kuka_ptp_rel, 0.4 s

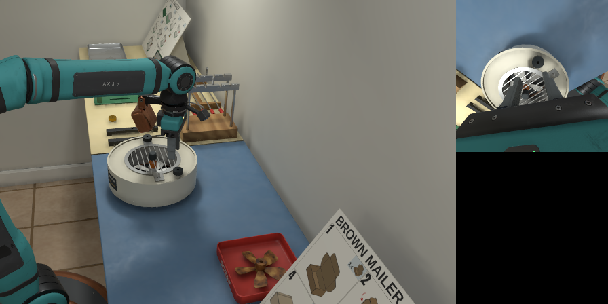R joints -41 -16 116 0 80 -133, 384 279 151, 0 1 -100, -11 -99 0, 42. Camera 504 -803 837, 2 85 -53, 100 2 8

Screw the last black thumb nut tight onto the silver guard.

PTP_REL {A1 2.12, A2 0.09, A3 1.37, A4 -0.36, A5 -1.57, A6 -21.49}
